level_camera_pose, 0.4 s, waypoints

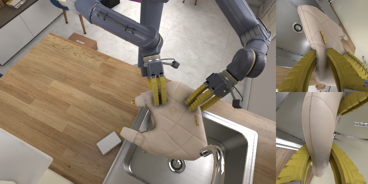R 101 592 297, 18 61 -77, 11 -79 -60, 27. L 231 593 276, -60 72 -35, -73 -67 -14, 27. Camera 1656, 3 87 50, 100 -3 0
R525648324518561423511421440027 L558648319440572465427433486027

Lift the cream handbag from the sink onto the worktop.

R502649334520562424512421440018 L534649329441572465427433486019
